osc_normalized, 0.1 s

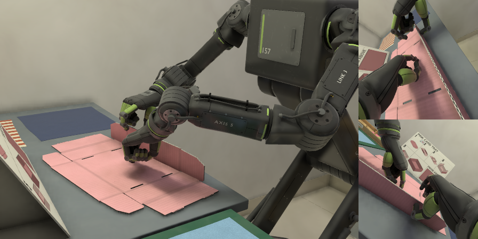R 513 -108 58, 45 12 -89, 85 24 46, 27, tips 16 18 106, 16 76 108, 6 44 74, -10 40 66, -21 39 60. L 540 15 8, 0 -3 -100, -24 97 -3, 0, tips 33 -78 94, 29 -110 121, 5 -40 64, -10 -37 58, -22 -38 55. Base. Camera 981 828 438, -53 -79 -31, -84 54 3

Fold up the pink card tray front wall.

[0.020, 0.003, -0.001, 0.000, 0.000, 0.000, 0.47, 0.000, 0.000, 0.000, 0.000, 0.000, 0.000, 0.000, 0.000, 0.000, 0.000, 0.000, 0.000, 0.000, 0.000, 0.000, 0.000, 0.000, 0.000, 0.000, 0.000, 0.000, 1.00, 0.000, 0.000, 0.000, 0.000, 0.000, 0.000, 0.000, 0.000, 0.000, 0.000, 0.000, 0.000, 0.000, 0.000, 0.000, 0.000, 0.000, 0.000]
